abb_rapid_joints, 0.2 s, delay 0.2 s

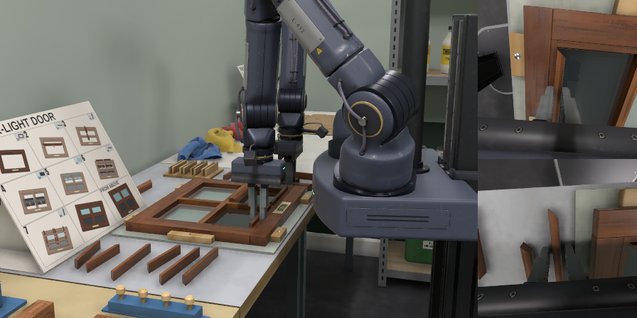R joints 20 31 -12 144 -113 12 93, 235 -292 23, 0 0 -100, 18 98 0, 22. L joints -33 49 -4 128 -49 19 -24, 298 46 40, 0 0 -100, 98 -21 0, 11. Torso joints 571. Base. Camera 200 1331 460, 11 -97 -22, -99 -11 -1
T_ROB_R: MoveAbsJ [20.2,31.5,-11.6,143.8,-113.4,12.2,93.5], vmax, fine, tool0;
T_ROB_R: g_MoveTo 21.8;
T_ROB_L: MoveAbsJ [-33.0,48.8,-4.1,128.4,-48.8,19.2,-23.9], vmax, fine, tool0;
T_ROB_L: g_MoveTo 10.8;
Set_torso [570.8];
Set_base [0.0,0.0,0.0];

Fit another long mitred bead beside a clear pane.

T_ROB_R: MoveAbsJ [19.9,31.5,-11.9,143.7,-113.0,12.0,93.1], vmax, fine, tool0;
T_ROB_R: g_MoveTo 0.0;
T_ROB_L: MoveAbsJ [-33.0,48.7,-4.0,128.5,-48.7,19.3,-23.9], vmax, fine, tool0;
T_ROB_L: g_MoveTo 25.8;
